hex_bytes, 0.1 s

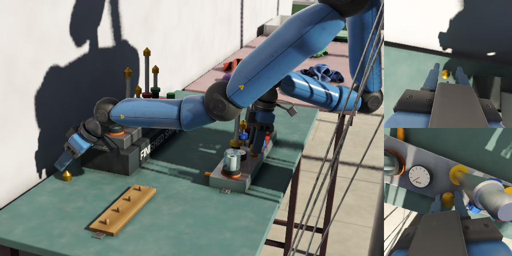R 209 589 1425, -14 99 -2, -17 0 99, 30. L -341 600 1302, -60 76 23, 34 -1 94, 41. Base. Camera 655, 1 35 94, 100 -3 0

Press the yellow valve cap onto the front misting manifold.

7F57FE841800800800D5E8008008008008008008F8800800800
